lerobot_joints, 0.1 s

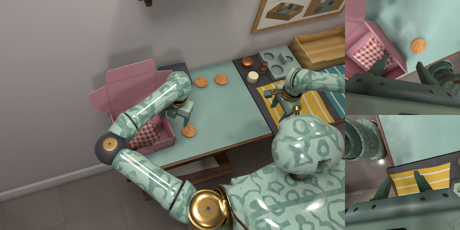R joints 109 47 -86 123 135 -115 20, 439 -178 103, 0 1 -100, 100 7 0, 60. L joints 110 49 -89 110 135 -116 62, 495 218 106, -1 0 -100, -63 -78 0, 78. Torso joints 208. Base. Camera -79 427 1145, 49 -17 -86, -24 -97 5
{"right_j1.pos": 108.6, "right_j2.pos": 47.4, "right_j3.pos": -85.6, "right_j4.pos": 123.0, "right_j5.pos": 134.8, "right_j6.pos": -115.3, "right_j7.pos": 20.1, "right_grip.pos": 55, "left_j1.pos": 110.4, "left_j2.pos": 48.6, "left_j3.pos": -88.6, "left_j4.pos": 110.3, "left_j5.pos": 134.7, "left_j6.pos": -116.1, "left_j7.pos": 61.9, "left_grip.pos": 71, "t1.pos": 208.3, "forward.pos": 0.0, "left.pos": 0.0, "turn_left.pos": 0.0}

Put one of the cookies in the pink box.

{"right_j1.pos": 108.5, "right_j2.pos": 47.4, "right_j3.pos": -85.6, "right_j4.pos": 123.0, "right_j5.pos": 134.7, "right_j6.pos": -115.3, "right_j7.pos": 20.1, "right_grip.pos": 55, "left_j1.pos": 107.7, "left_j2.pos": 43.0, "left_j3.pos": -87.9, "left_j4.pos": 110.3, "left_j5.pos": 132.0, "left_j6.pos": -114.8, "left_j7.pos": 58.2, "left_grip.pos": 71, "t1.pos": 208.3, "forward.pos": 0.1, "left.pos": 0.1, "turn_left.pos": 0.0}
